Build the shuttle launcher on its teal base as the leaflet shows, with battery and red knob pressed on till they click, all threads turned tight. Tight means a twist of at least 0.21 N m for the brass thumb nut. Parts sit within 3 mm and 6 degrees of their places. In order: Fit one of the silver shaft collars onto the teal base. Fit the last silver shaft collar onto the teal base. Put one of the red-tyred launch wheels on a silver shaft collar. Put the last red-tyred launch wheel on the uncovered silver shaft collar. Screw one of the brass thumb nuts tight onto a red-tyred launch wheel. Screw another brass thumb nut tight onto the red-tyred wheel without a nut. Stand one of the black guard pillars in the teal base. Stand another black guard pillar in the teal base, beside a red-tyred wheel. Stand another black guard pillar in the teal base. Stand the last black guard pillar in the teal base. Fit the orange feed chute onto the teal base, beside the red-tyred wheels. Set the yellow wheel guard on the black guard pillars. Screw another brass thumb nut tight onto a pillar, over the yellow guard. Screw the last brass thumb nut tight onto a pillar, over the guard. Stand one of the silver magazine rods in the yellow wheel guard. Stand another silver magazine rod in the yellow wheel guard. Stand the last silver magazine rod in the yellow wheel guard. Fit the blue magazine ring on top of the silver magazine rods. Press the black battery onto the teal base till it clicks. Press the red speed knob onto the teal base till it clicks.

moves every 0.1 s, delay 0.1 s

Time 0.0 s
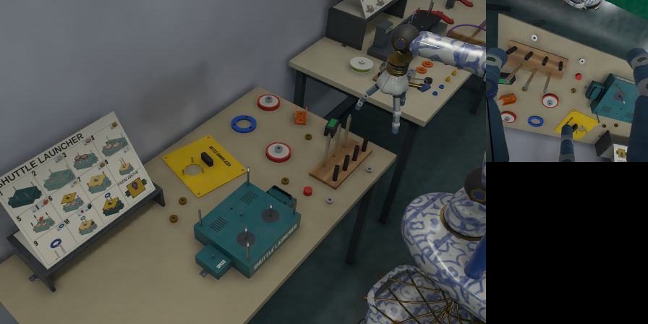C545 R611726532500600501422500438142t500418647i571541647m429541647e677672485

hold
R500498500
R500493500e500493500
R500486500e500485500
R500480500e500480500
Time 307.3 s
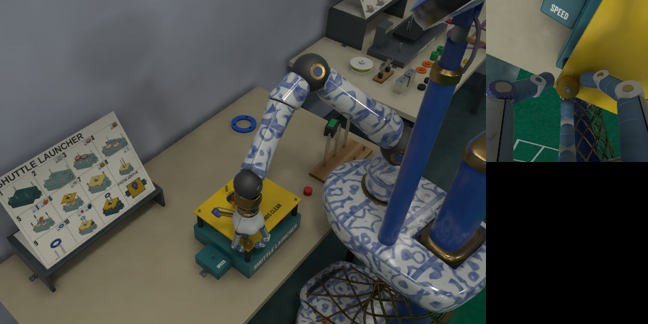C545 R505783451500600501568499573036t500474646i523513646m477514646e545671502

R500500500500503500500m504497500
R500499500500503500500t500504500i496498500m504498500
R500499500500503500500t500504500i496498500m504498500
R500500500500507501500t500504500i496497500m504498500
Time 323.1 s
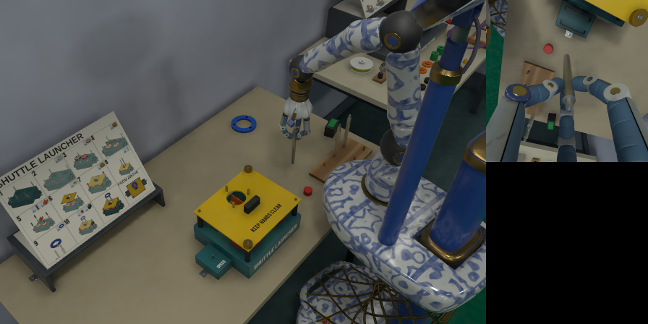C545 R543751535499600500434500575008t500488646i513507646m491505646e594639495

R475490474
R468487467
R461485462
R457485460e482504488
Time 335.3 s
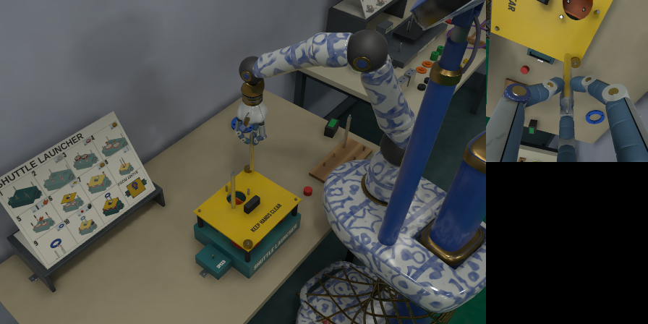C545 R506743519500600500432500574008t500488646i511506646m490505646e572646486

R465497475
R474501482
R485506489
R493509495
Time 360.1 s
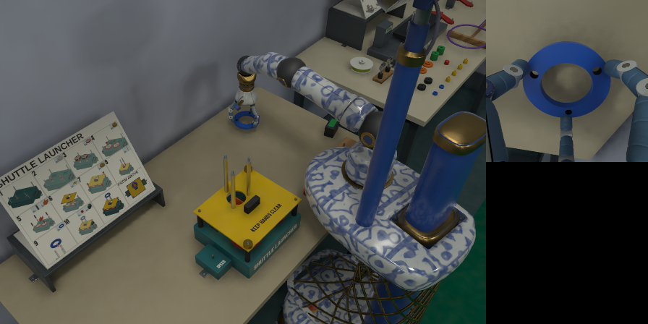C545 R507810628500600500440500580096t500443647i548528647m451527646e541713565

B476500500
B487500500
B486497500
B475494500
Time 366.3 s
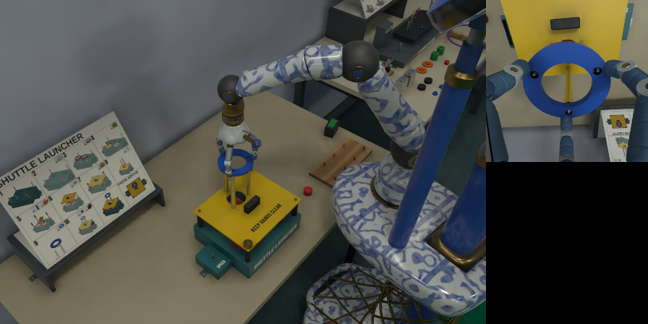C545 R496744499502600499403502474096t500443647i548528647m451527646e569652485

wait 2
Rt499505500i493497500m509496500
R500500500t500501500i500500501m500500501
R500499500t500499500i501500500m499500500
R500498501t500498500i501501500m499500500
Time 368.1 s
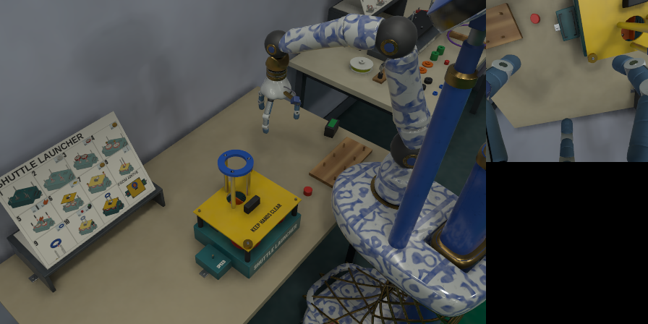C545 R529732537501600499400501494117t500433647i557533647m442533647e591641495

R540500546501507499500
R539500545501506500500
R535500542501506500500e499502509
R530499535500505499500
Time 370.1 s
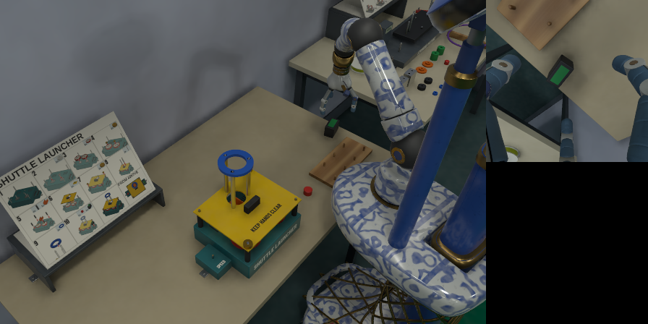C545 R592780610501600499408501539117t500433647i557533647m442533647e587670545

R514541517501505500500
R510532512501504500500
R506522507e502517510
R502515503e500510505
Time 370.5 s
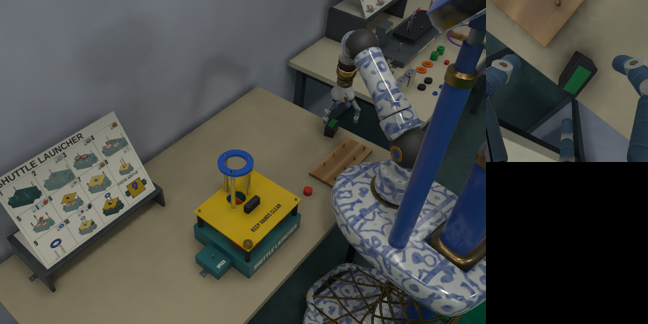C545 R599799618501600499412501547117t500433647i557533647m442533647e590686557

Re498504501
R499502500
hold
hold
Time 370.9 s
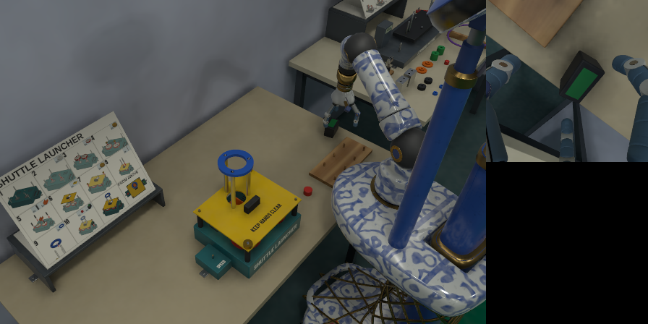C545 R599802618500600499412501547117t500433647i557533647m442533647e589687557

R500509499501500501500t500504500i499500500m502499500
R500519499t500506500i497498500m504498500
R500519500
R500515500m504498500
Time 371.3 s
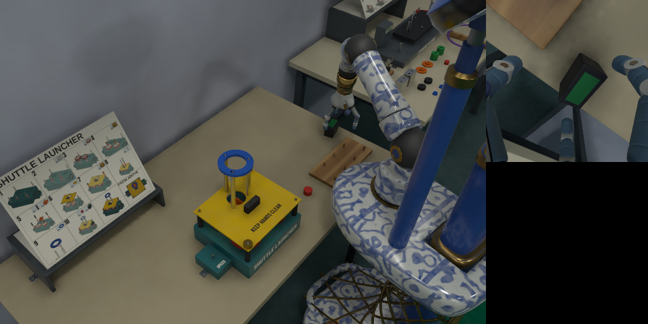C545 R599807618500600500412500547114t500436647i557533647m444532647e590689558

R500507500i497498500m504498500
R500502500t500501500m504498500
R500500500500501500500t500502500i497498500m504497500
Rt500503500i497498500m504497500
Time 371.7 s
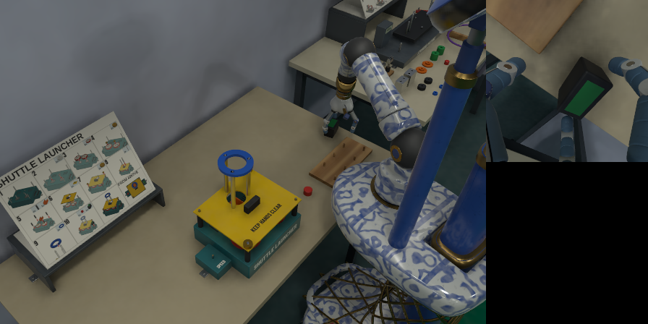C545 R599811618500600500412500547106t500439647i553531647m448530647e590692560

Rt500503500m504497500
Rt500503500i497498500m504498500
Rt500503500i497498500m504498500
Rt500503500i497498500m504498500
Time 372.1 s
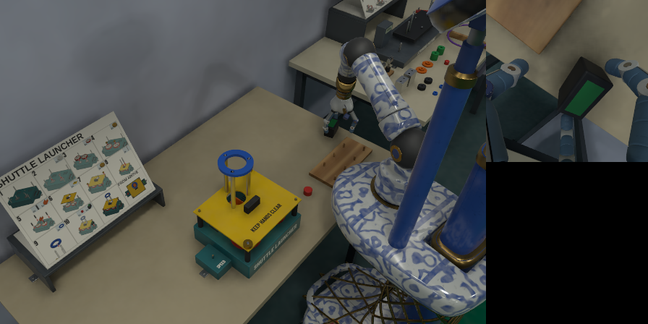C545 R599811618500600500412500548097t500442647i550529647m453527647e590692560

Rt500503500i497498500m504498500
Rt500503500i496498500m504498500
Rt500503500m504498500
Rt500503500i496498500m504498500
Rt500504500i496498500m504497500
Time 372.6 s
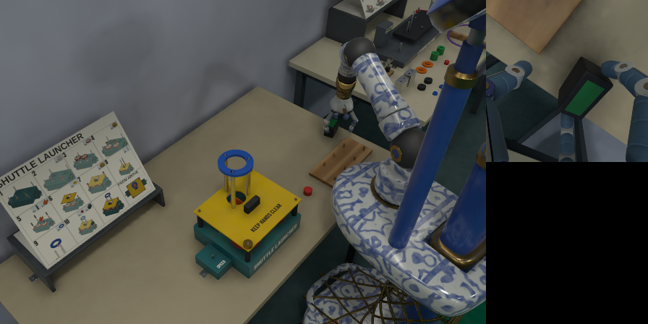C545 R599811618500600500412500548087t500446647i546526647m458524647e590692560

Rt500504500m500500499
Rt500504500i496498500m499500500
Rt500505500i500500499
Rt500505499
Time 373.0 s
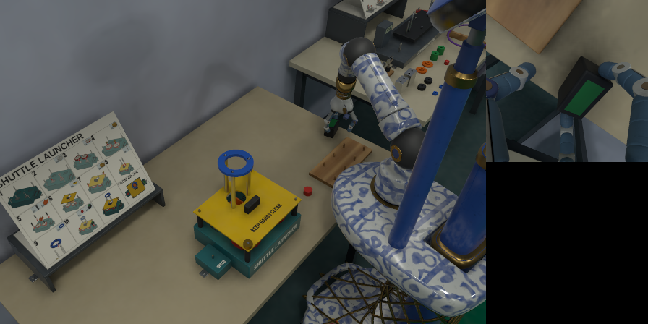C545 R599811618500600500412500548082t500451647i543525647m459523646e590692560

Rt500505500
Rt500505500
Rt500505500
Rt500505500
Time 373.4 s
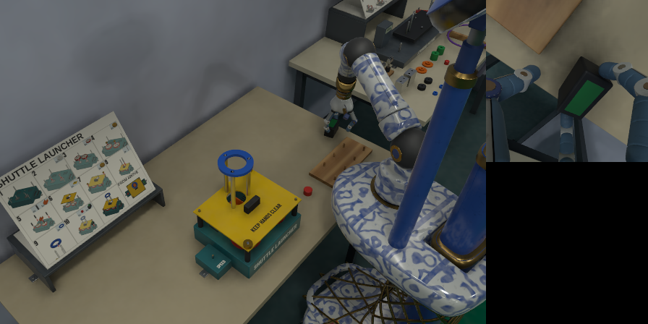C545 R599811618500600500412500548078t500457647i544525646m458524647e590692560

Rt500505500
Rt500505500
Rt500505500
Rt500505500
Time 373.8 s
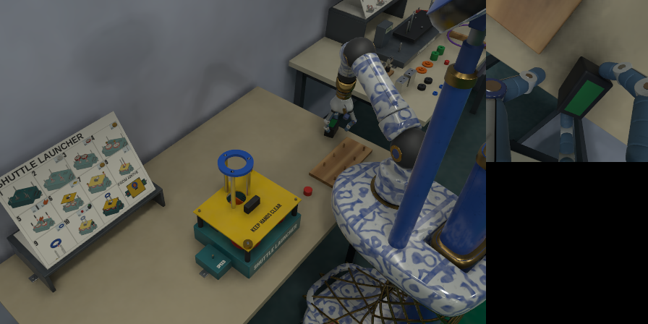C545 R599811618500600500412500548074t500463647i544525646m458523647e590692560

Rt500505500
Rt500505500
Rt500505500
Rt500505500
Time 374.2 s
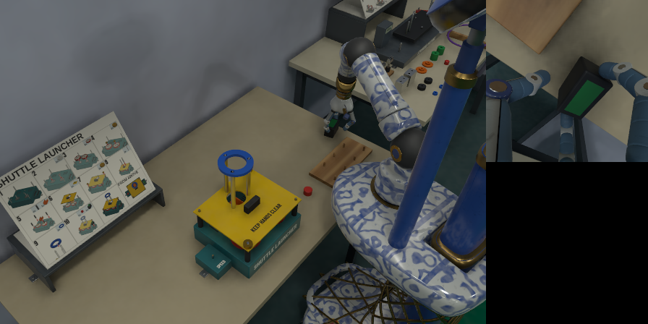C545 R599811618500600500412500548070t500469647i544525646m458523647e590692560

Rt500505500
Rt500505500
Rt500505500
Rt500505500
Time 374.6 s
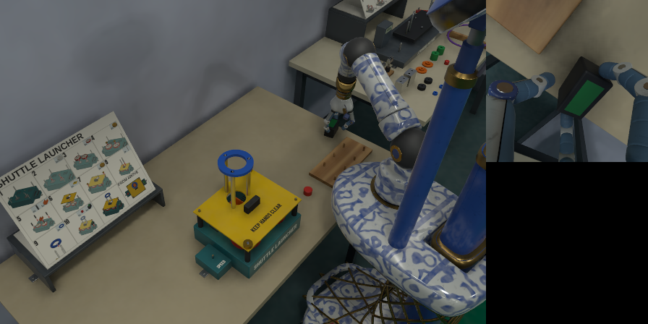C545 R599811618500600500412500548066t500476646i544525646m458523647e590692560

Rt500505500
Rt500505500
Rt500505500
Rt500505500
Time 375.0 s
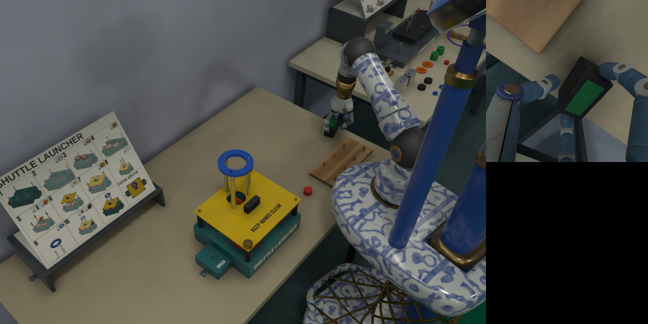C545 R599811618500600500412500548062t500482647i544525646m458523647e590692560

Rt500505500
Rt500505500
Rt500505500
Rt500505500
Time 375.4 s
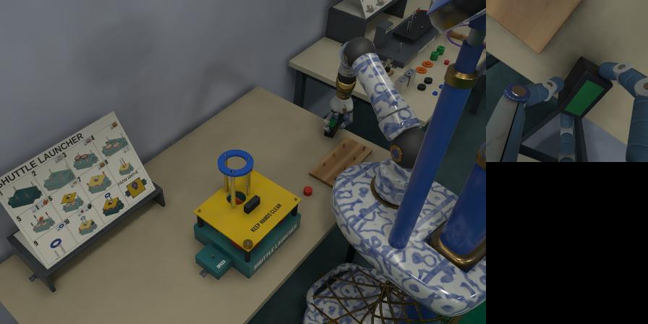C545 R599811618500600500412500548058t500488647i544525646m458523647e590692560

Rt500505500
Rt500505500
Rt500504497i492496500m508496499
Rt500511493i481489497m519490496
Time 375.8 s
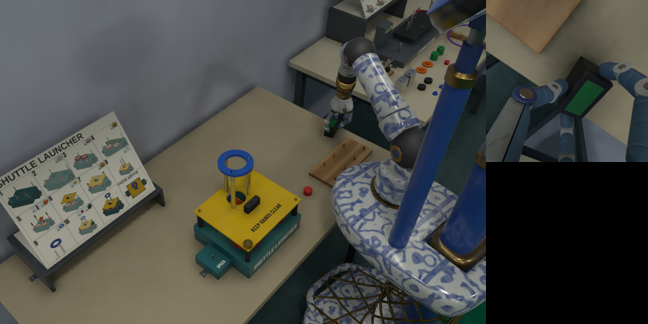C545 R599811618500600500412500548054t500494647i544525646m458523647e590692560

Rt500517489i471484493m528484492
Rt500518488i470483491m530484490
Rt500517489i470484491
R500498499t500516490
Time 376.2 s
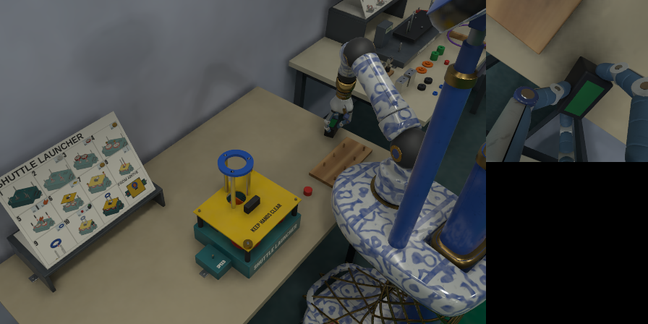C545 R599811618500600500412500548047t500497644i541523646m461521646e590692560

R498491498500498500500
R496483495500496500500t500515490
R491474486500492500500
R484468477500487500500
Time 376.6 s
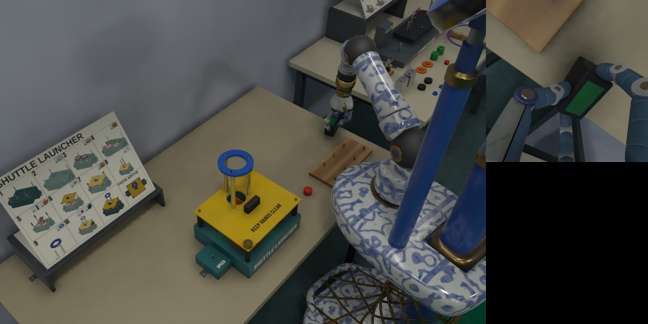C545 R598807617500600500411500545046t500497644i541522646m461521646e590689558

R479467470500484500500
R476470465500482500500
R473478460499481500500e489470471
R471487457499481500500
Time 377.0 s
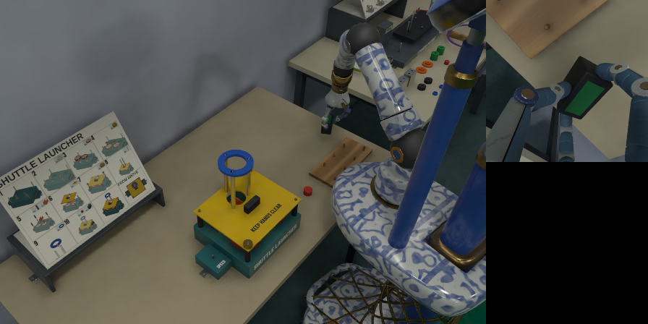C545 R590794604499600501403499523046t500497644i541522646m461521646e587673547

R469494455499481500500
R470498454499481500500t500514491m529486490
R470499454499481500500
R470499455499482500500
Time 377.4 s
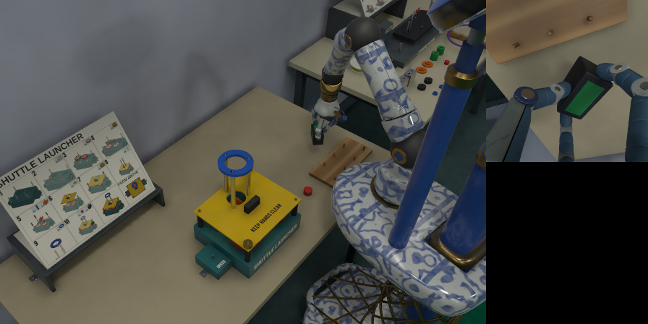C545 R576791585499600501400500494046t500497644i541522646m461521646e583663536

R470499456499482500500
R470499455499482500500e487492476
R470499455499482500500
R469499455499482500500
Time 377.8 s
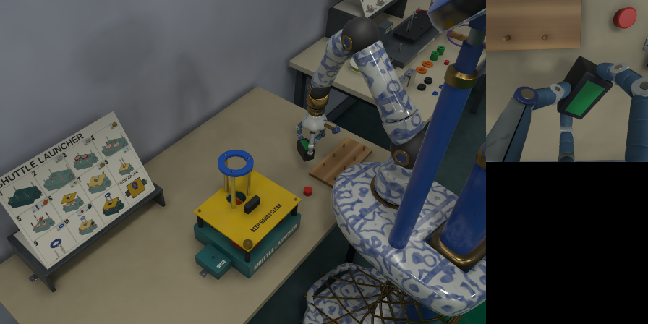C545 R563791565500600500406500466046t500497644i541522646m461521646e578658525

R470499455499482500500t500513492i470486490
R471499456499482500500
R472499458499484500500
R474499462499485501500
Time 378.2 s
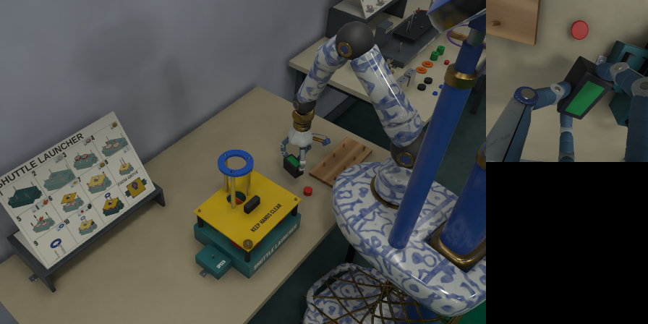C545 R549790545500600500419500441046t500497644i541522646m461521646e572656515

R479500469499487501500
R484502475499490500500
R490506485500494500500
R495508493500497501500
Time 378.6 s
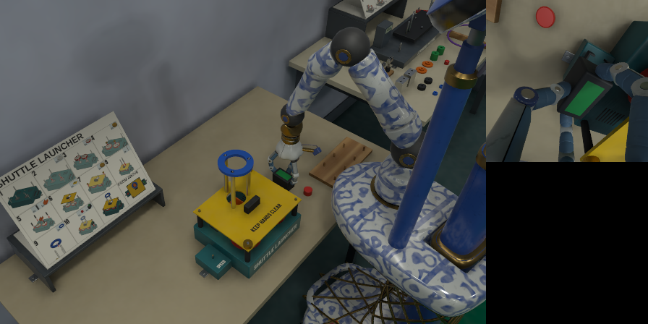C545 R539791529501600499433500426046t500497644i541523646m461521646e567657507

R499505498
hold
Rt500512493m530486490
hold
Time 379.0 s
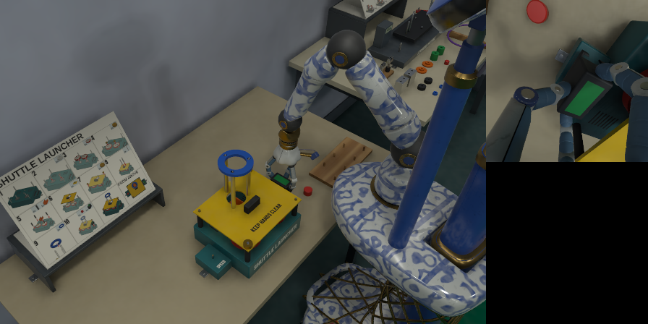C545 R538794528500600499434499425046t500497644i541523646m461521646e567658508

R500499500499500500500
R499501500496500501500
R499503499492500503500
R499504500491500504500e508505525
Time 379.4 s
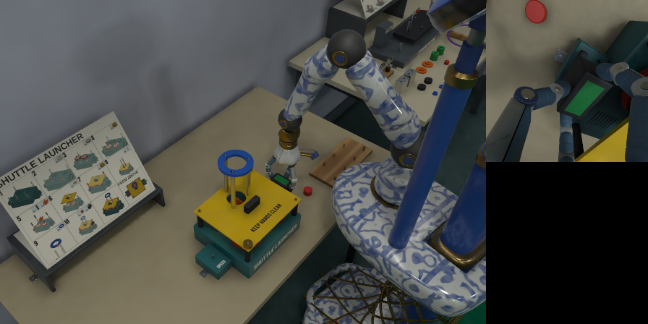C545 R538794528499600497434497425046t500497644i541522646m461521646e567658510

R498504500491500504500
R498504498491500504500
R499504499
R500504501498500501500
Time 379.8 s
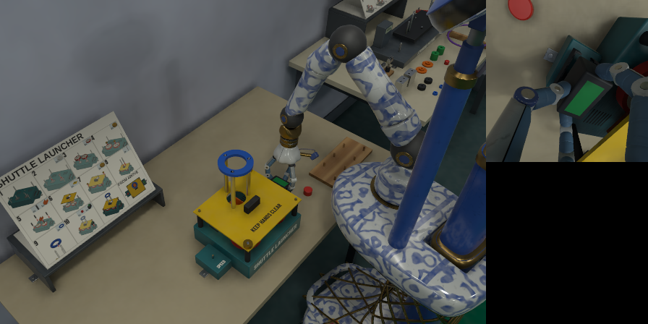C545 R537796527494598483435484426046t500497644i541522646m461521646e570661521

R499503501
R498501502
R499500501501500502500
R501501499504501505500t500511493i470486490
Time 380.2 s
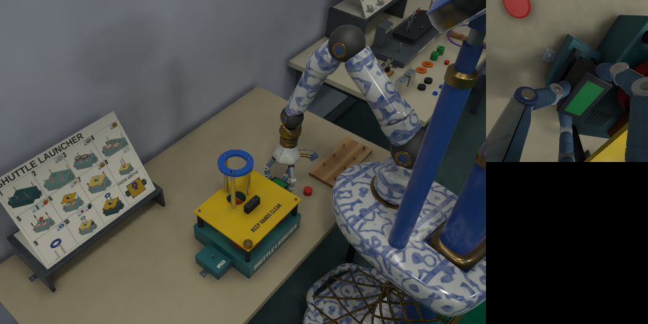C545 R536798528493598482435482426046t500497644i541522646m461521646e570662523

R503500500
R504499502501500502500
R502500501503500498500
R499500498506500495500
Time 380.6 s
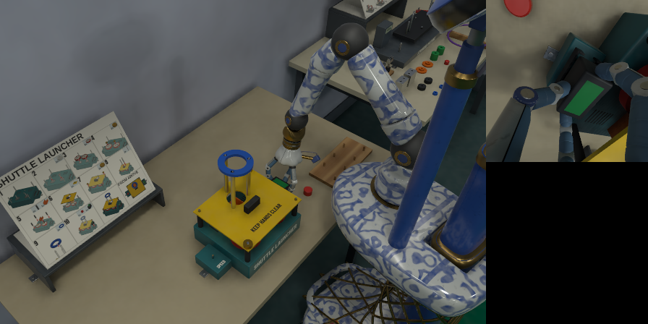C545 R537798528489598486435482426047t500497644i541522646m461520646e571661522

R497500496507500494500
R498501497505500496500
R499502498503500498500
R499503499
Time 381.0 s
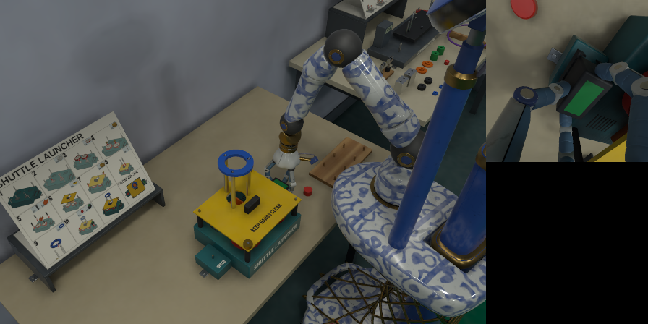C545 R537799527495600494434492425046t500496645i541522646m461520646e566661514

R499505499
R500506499
R500506500
R500506499t500512494m530488490
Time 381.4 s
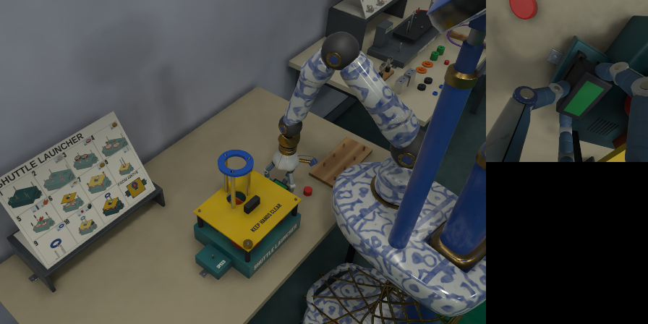C545 R536800527496600495434494425046t500496645i541522646m461520646e564662513

R500498499
hold
hold
hold
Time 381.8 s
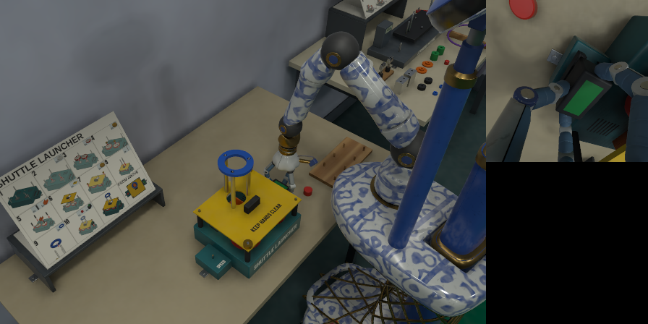C545 R536800527496600495434494425046t500496645i541521646m461520646e564662513

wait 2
R500501499
R500504499
R500506499
R500507499
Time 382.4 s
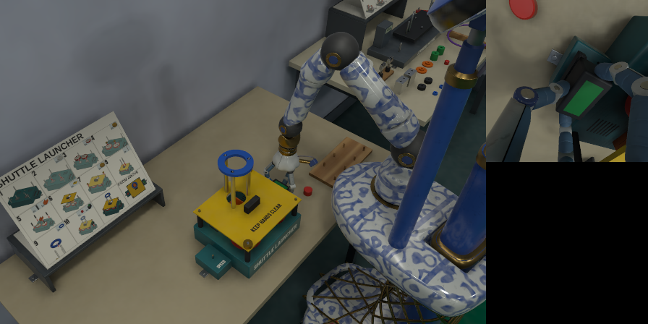C545 R536800527496600495434494425046t500496645i541521646m461520646e564662514

R499508499
R500508499
hold
R500506500t500516489i471485492m529485491
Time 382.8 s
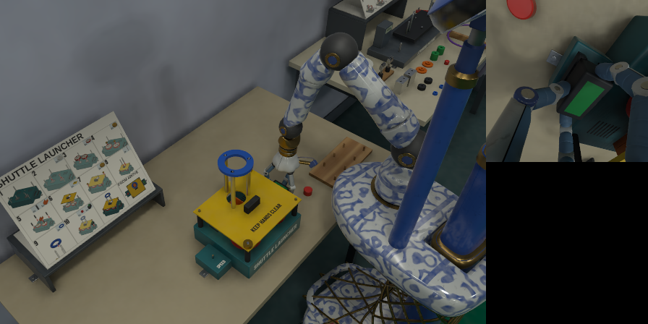C545 R536802527496600495434493425046t500497644i541522646m461521646e564663515

R500503500
R500500499
R500498499
R500497500
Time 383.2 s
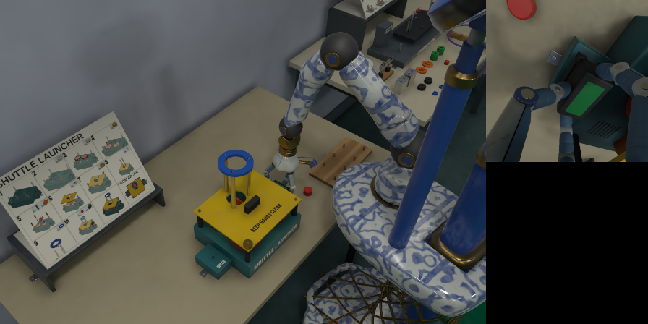C545 R536802527496600495434493425046t500497644i541522646m461521646e564663514

hold
hold
R500499500
hold
hold
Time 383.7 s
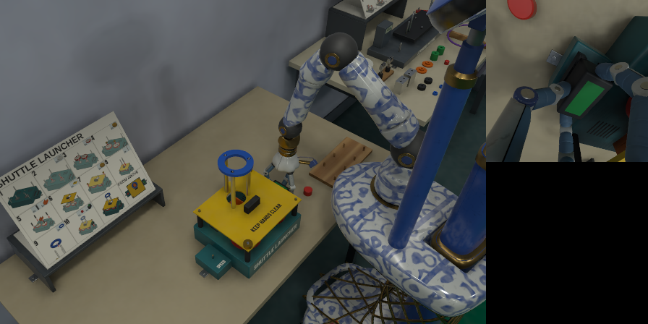C545 R536801527496600495434494425046t500497644i541522646m461520646e564663514

hold
Rt500510494i482490496m518491496
Rt500502499i497498500m503498500
R500498500t500499500i501500500m499500500
Rt500499500i501501500m499501500
Rt500498500i501501500m499501500
Rt500498499i501502500m499501500
Rt500488500i506504500m494504500
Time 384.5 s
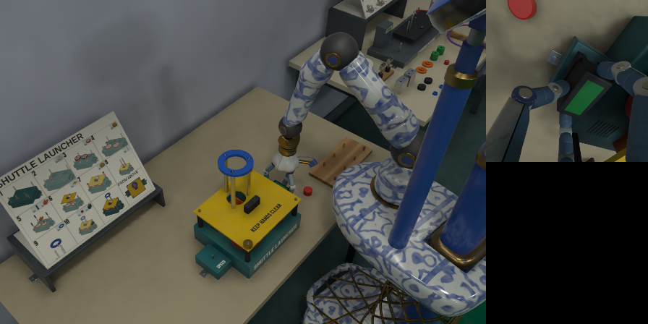C545 R536801527496600495434494425052t500494645i543523646m458521646e564663514

Rt500476501i510507500m490508500
Rt500469502i513509500m487510500
Rt500465502i515510500m485510500
Rt500473501m488507500
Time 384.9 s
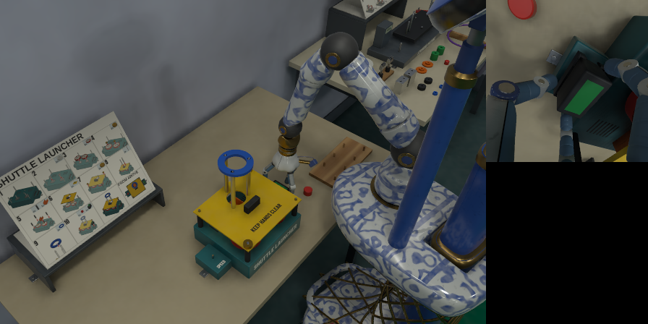C545 R536801527496600495434494425087t500467646i554531647m448530647e564663514

Ri506504500m494504500
Ri500501500m500501500
R500499500i498499500m503499500
R500498500i496498500m504498500
